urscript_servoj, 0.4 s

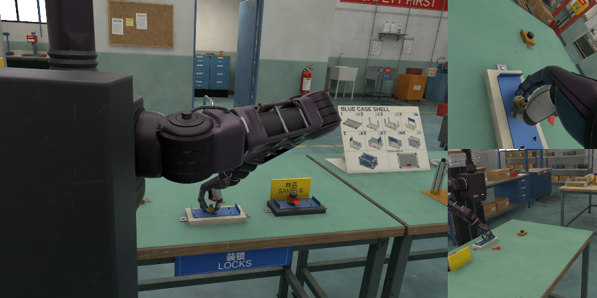R joints 103 55 -138 105 109 -17 -28, 466 -186 31, 0 -1 -100, 54 84 -1, 20, tips 12 22 104, 20 53 104, 5 56 104, -8 34 48, -18 34 43. Torso joints 654. Base. Camera -447 -227 504, 95 1 -30, 3 -100 5
servoj([1.8050, 0.9572, -2.4091, 1.8265, 1.8989, -0.3008, -0.4905])
rq_move(193)
set_thumb([0.012, 0.022, 0.104])
set_index([0.020, 0.053, 0.104])
set_middle([0.005, 0.056, 0.104])
set_ring([-0.008, 0.034, 0.048])
set_little([-0.018, 0.034, 0.043])
set_torso([0.654])
set_base([0.000, 0.000, 0.0000])

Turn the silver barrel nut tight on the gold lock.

servoj([1.7486, 1.0092, -2.3272, 1.9450, 1.0341, -0.3780, 0.5598])
rq_move(240)
set_thumb([0.016, 0.048, 0.094])
set_index([0.018, 0.042, 0.101])
set_middle([0.005, 0.042, 0.099])
set_ring([-0.009, 0.035, 0.048])
set_little([-0.018, 0.035, 0.042])
set_base([0.000, 0.000, -0.0003])
